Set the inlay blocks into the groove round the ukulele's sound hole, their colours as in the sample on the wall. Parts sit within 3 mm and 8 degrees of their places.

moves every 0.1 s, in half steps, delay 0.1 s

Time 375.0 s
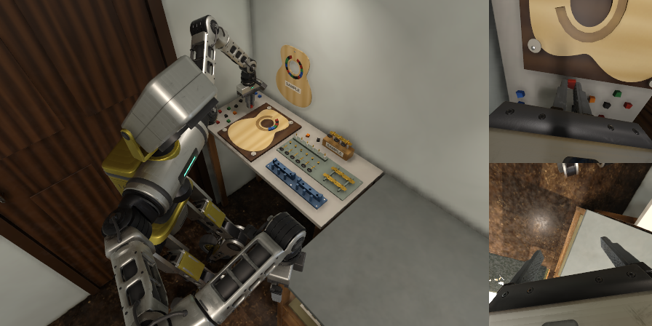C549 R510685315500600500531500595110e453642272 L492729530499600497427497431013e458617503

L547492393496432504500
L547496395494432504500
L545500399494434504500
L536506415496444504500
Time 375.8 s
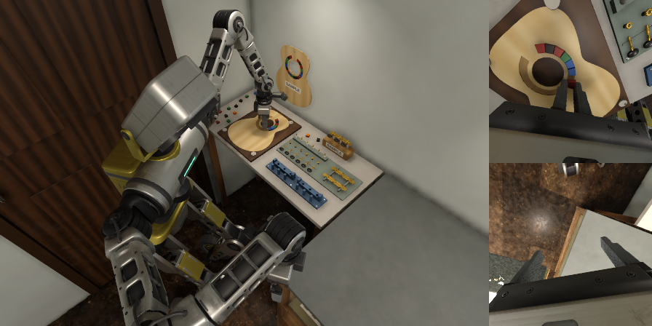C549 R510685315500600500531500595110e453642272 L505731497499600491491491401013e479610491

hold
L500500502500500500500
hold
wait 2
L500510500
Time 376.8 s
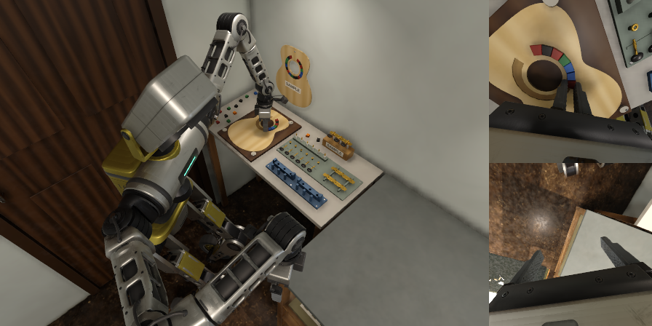C549 R510685315500600500531500595110e453642272 L506735497499600491491491401013e481613492

L502502504
L502502506504500500500
L502502506506500500500
L500504502512500498500
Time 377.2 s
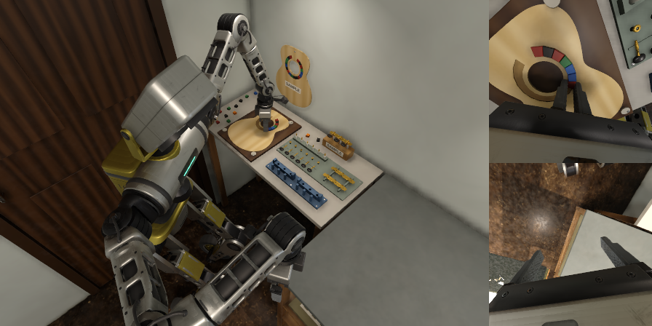C549 R510685315500600500531500595110e453642272 L506735498499600493491493401013e482613492

L500506500514500498500
L500504498510500500500
hold
hold
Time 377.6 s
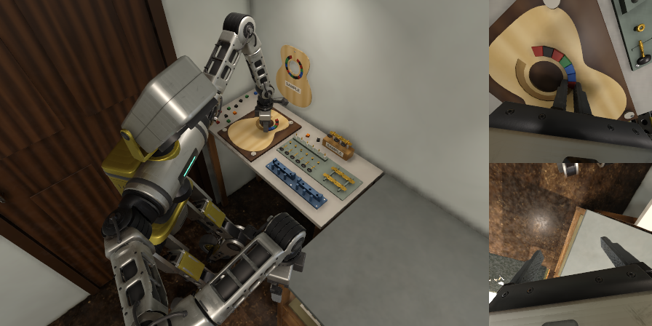C549 R510685315500600500531500595110e453642272 L506735498500600500491500400013e487611487

hold
L500502500500500500512
L500500500
hold
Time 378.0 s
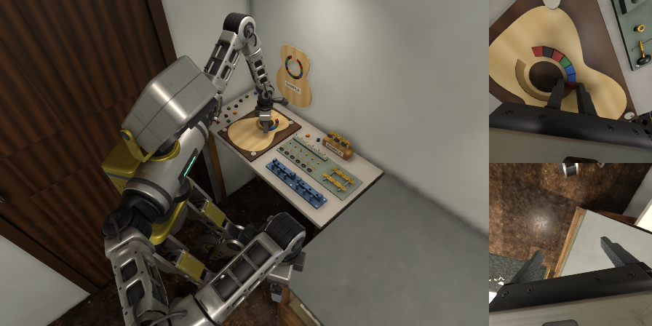C549 R510685315500600500531500595110e453642272 L506735498500600500491500400025e487612487

hold
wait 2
L500486500
L498472500500498500500
L488472508500496500500
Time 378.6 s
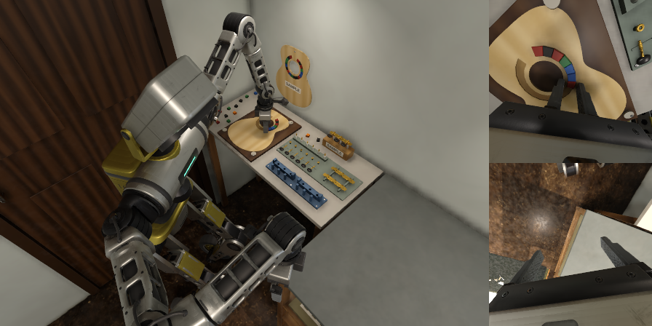C549 R510685315500600500531500595110e453642272 L506733498500600500491500400025e485609486

L474480517500490500500
L449486533500482500500
L427486546500474500500
L415490554500470500500
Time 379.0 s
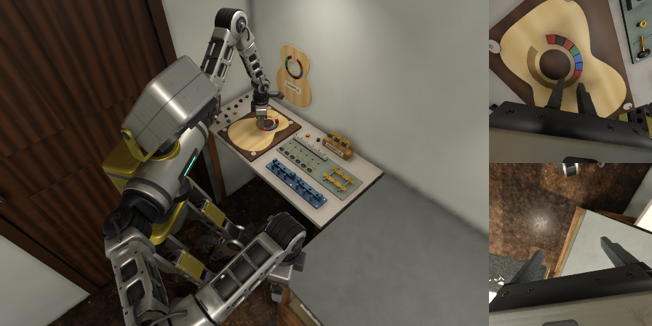C549 R510685315500600500531500595110e453642272 L498729503500600500501500400025e476606489

L408494558500468500500
L406500560500466500500
L404502560500466502500
L404508560502466502500
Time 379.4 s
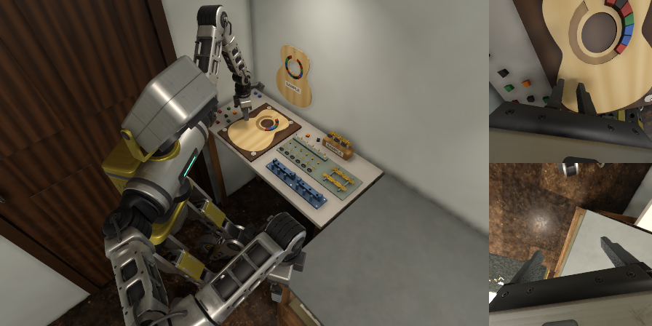C549 R510685315500600500531500595110e453642272 L479728515501600499525499403025e460606494

L406510558502468502500
L421514548500474502500
L441516537500480500500
L465518523502486500500
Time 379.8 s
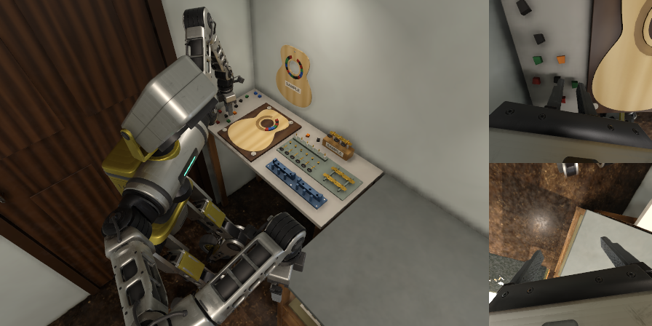C549 R510685315500600500531500595110e453642272 L461730526500600499545499411025e449611499

L482518512
L494512506500498502500
L498504502
hold
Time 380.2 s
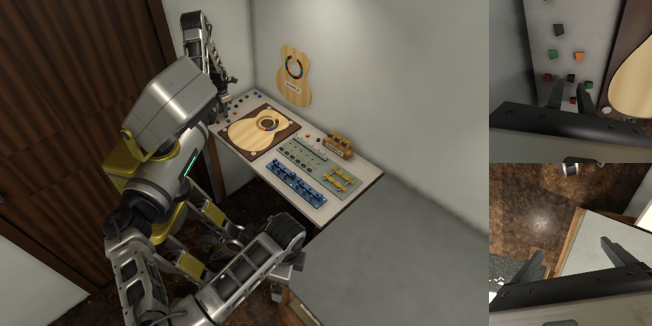C549 R510685315500600500531500595110e453642272 L457734529500600500550500413025e449613500

hold
hold
L500512500500502500500
L500522502
L500524502500502500500
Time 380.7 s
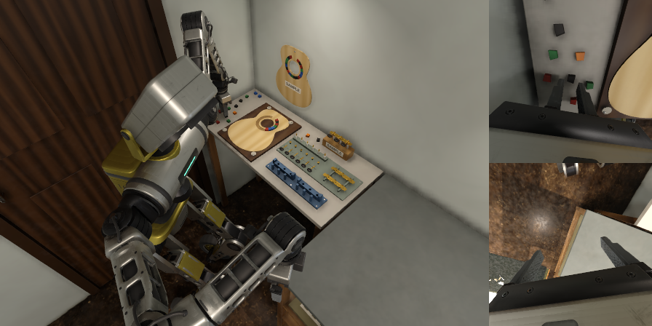C549 R510685315500600500531500595110e453642272 L457735529500600500549500413025e449615502

L500518500
L498510500
L500504500
L500502500
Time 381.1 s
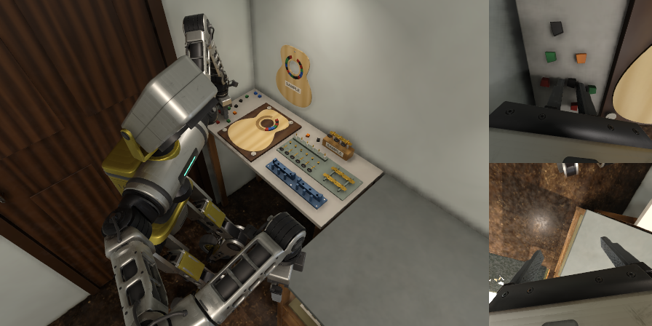C549 R510685315500600500531500595110e453642272 L457738529500600500548500412025e450616503

hold
L500500500500500500475
hold
hold
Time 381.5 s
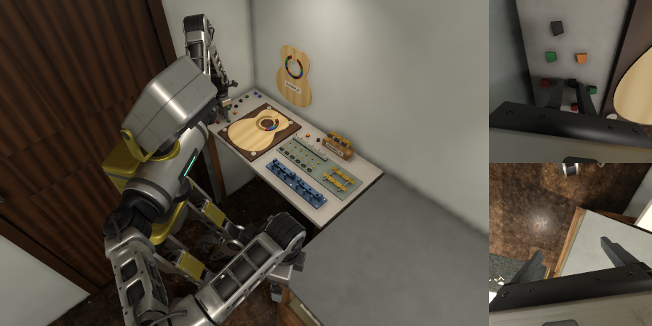C549 R510685315500600500531500595110e453642272 L457738529500600500548500412013e450617503

hold
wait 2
L500486500
L502474498500502500500
L512470490500508500500
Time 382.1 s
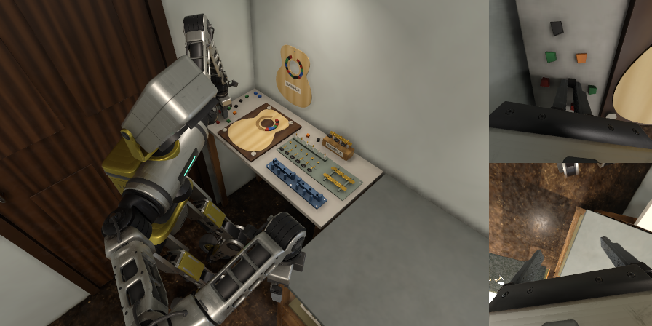C549 R510685315500600500531500595110e453642272 L457737529500600500548500412013e449614501

L529474479498518500500
L559476461496534500500
L585478444496548502500
L600482433494556502500
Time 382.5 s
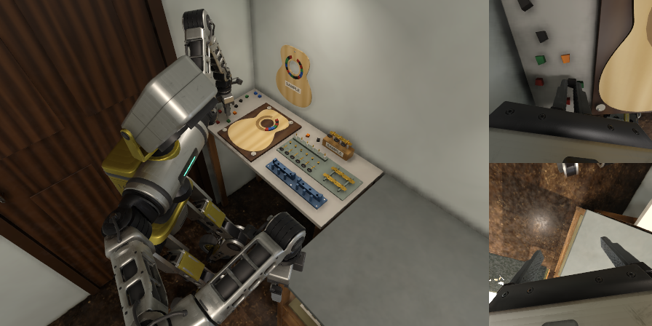C549 R509685315500600500531500595110e453642272 L466731523499600498531499405013e456609497

L606486429492560500500
L608490427492562498500
L606496429492562498500e558502485
L590504440492552498500
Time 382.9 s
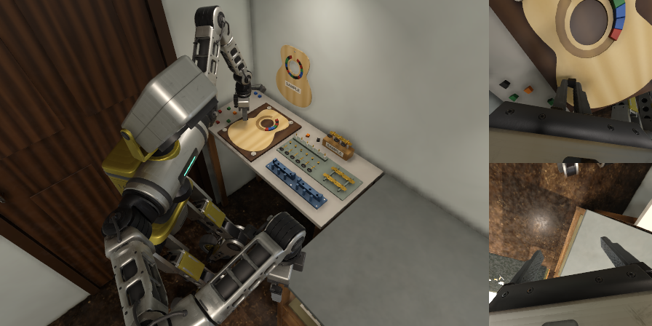C549 R510685315500600500531500595110e453642272 L488728507497600495487494401013e469607493

L569510456494538498500
L545514473496524496500
L522516485498512498500
L508512494
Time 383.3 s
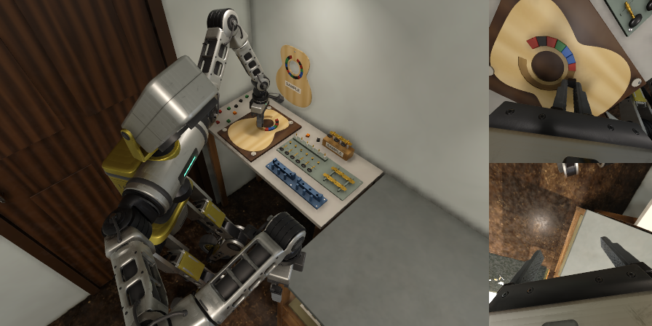C549 R510685315500600500531500595110e453642272 L501730499496600492462491408013e475611493

hold
hold
hold
hold
L502508502
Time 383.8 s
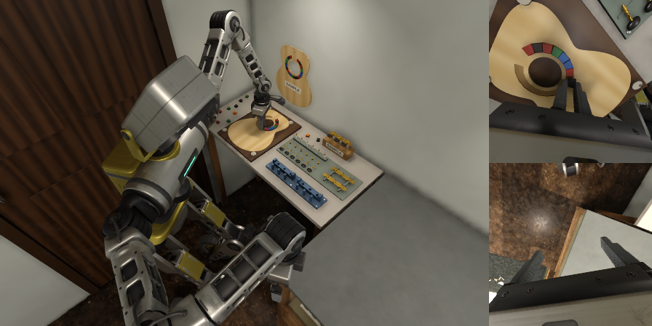C549 R510685315500600500531500595110e453642272 L502732499496600492461491408013e475611494

L502516502
L502518500
L502512500
hold
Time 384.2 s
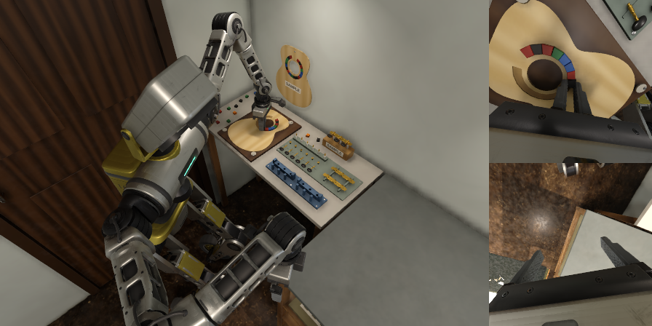C549 R510685315500600500531500595110e453642272 L502735499496600492461491408013e477613495

L502502504
L502502506502502498500
L504502506506502496500
L502504502512500496500
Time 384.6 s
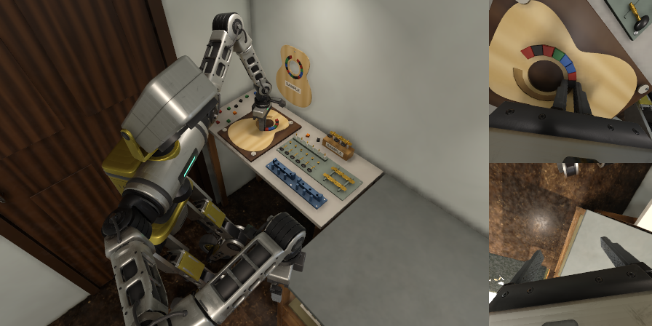C549 R510685315500600500531500595110e453642272 L502735499497600493460493408013e478613495

L500506498514498494500
hold
L500504498502500498500
hold
